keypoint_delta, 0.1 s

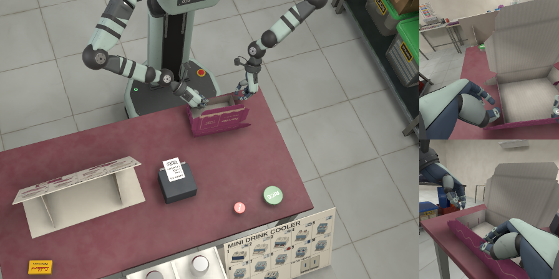R 179 1828 1063, 62 73 28, 52 -13 -84, 0, tips 13 36 104, 17 45 105, 2 41 104, -10 38 101. L 309 1789 1072, -55 82 -16, -57 -23 79, 2, tips 13 -28 103, 14 -50 103, 5 -37 61, -8 -34 54. Base. Camera 1876, 10 90 44, 99 -11 0

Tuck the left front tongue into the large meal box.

R500502500497502505502501497t497533479i499475484m501492496r500500500 L499500501503506519509506495t499508502i499491502m500500502r499500501 B500500500
